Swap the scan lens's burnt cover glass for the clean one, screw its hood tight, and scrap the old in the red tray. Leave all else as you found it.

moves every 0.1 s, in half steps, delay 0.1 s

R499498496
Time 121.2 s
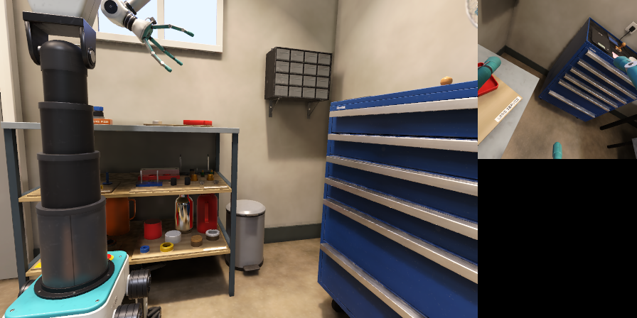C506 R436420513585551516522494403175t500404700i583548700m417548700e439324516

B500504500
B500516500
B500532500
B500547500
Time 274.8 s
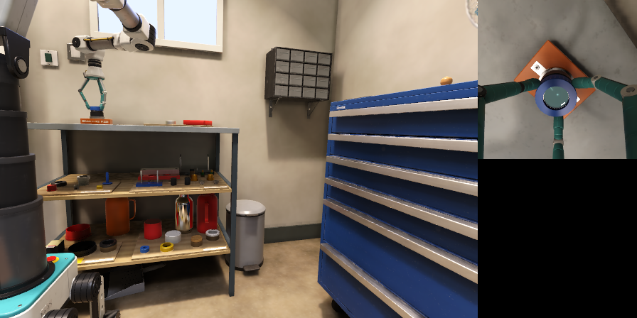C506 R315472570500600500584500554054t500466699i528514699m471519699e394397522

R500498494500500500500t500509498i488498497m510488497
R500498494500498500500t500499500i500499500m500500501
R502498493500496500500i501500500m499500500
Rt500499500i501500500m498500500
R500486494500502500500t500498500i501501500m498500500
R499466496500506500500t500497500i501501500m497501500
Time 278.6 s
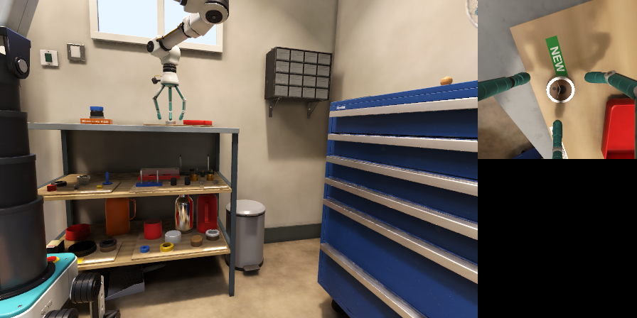C506 R418483538500600500572500569090t500449700i545526699m456526700e473389467

R497500499i499500500
R498516501t500506500i495497500m505497500
R499530503t500512500i490494500m510494500
R499528503t500512500i490494500m510494500
Rt500512500i490494500m510494500
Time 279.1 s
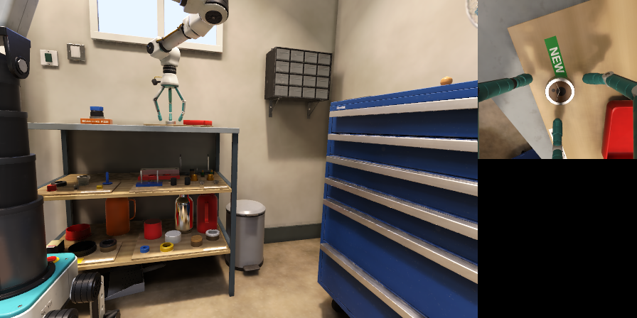C506 R418485538500600500572500569078t500455700i540523699m461523700e473389468

R500504500t500512500i490494500m510494500
Rt500513500i490494500m511494500
Rt500506500i491495500m505497500
Rt500504500i496498500m505497500
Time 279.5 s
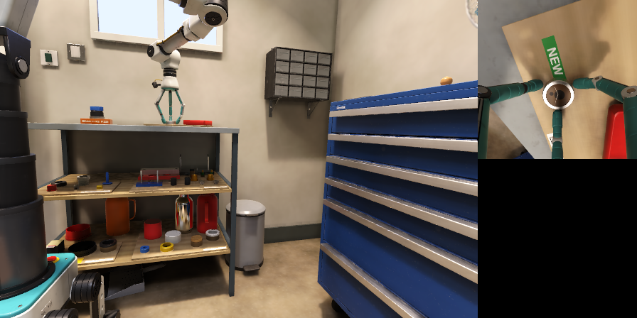C506 R418487539500600500572500569047t500472700i527515700m474515700e472390468

Rt500506498i494497498m506496498
Rt500514496i485491495m516491495
Rt500518495i479487493m521488493
Rt500518494i477486492m522487492
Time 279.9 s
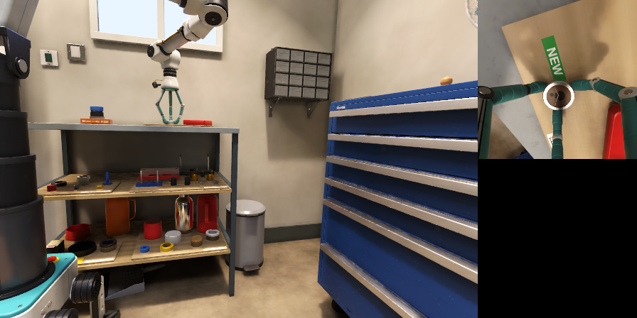C506 R418487539500600500572500570040t500475699i525515699m477514699e472390468

Rt500518494i476485491m523486491
Rm522487492
R497488497502500499500t500518495i475484491m524486491
R497470497504500499500t500519495i474483491m525485491
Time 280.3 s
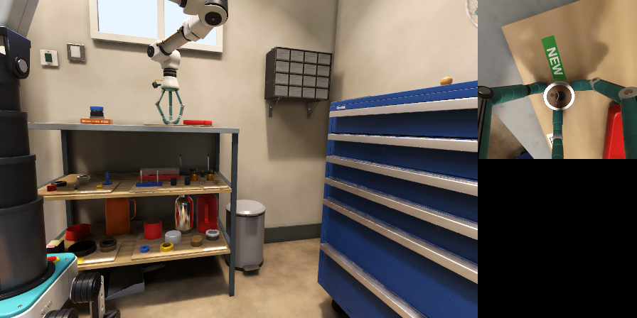C506 R418487539500600500572500569040t500476698i524515699m478514699e472390468

R502454499512500498500t500519494i474483490
R507446502521500494500
R519444510533500490500
R530442523540500487500
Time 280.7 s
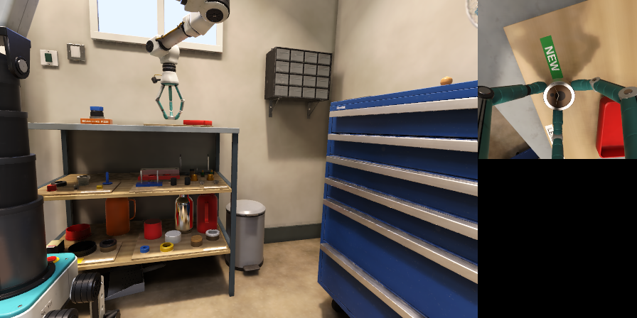C506 R419481539502600507572493569039t500476698i524514699m478514699e474389465

R550444543539500485500
R569450564533498486500
R586462583518500491500
R595478595497500497500
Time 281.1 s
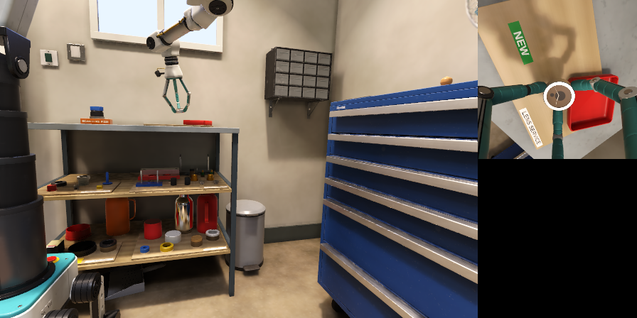C506 R428472548510596527570474566039t500476698i524514699m478514699e477386458

R592494592481502505500e481498552
R576508578467500510500e468502576
R554518559466500513500e463504580
R534524539468500512500e462512576
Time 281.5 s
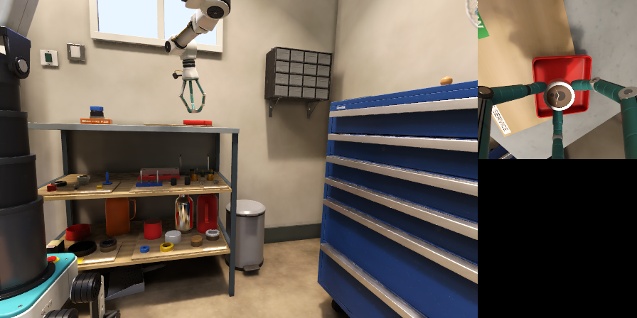C506 R443472562507598517571483568039t500476698i524514699m478514699e474386464

R517526522474500510500
R508522510479500508500
R501512504487500505500
hold
